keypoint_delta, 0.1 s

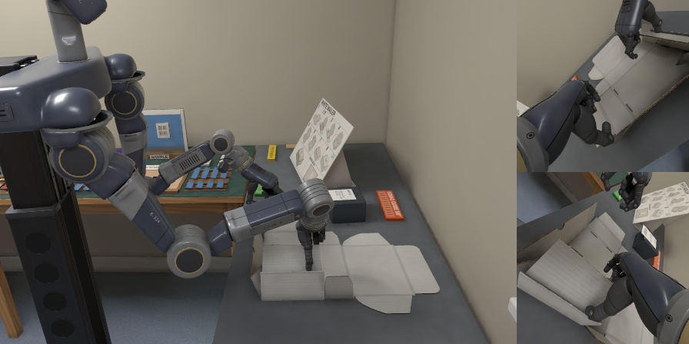R 93 672 975, 6 99 -10, -6 10 99, 58, tips 20 -6 121, 15 86 119, 5 48 74, -10 42 67, -22 39 59. L -7 631 1177, 6 100 -1, -97 6 22, 29, tips 16 -16 107, 16 -77 107, 6 -44 74, -10 -40 66, -22 -39 60. Base. Camera 749, -2 40 92, 100 5 0

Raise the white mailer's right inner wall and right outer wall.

R504495489493506539496495489t492518500i500500500m500494501r501497500l500500500 L505502498494500501503501498t500500500i500500500m500500501r500500500l501501500 B500500499
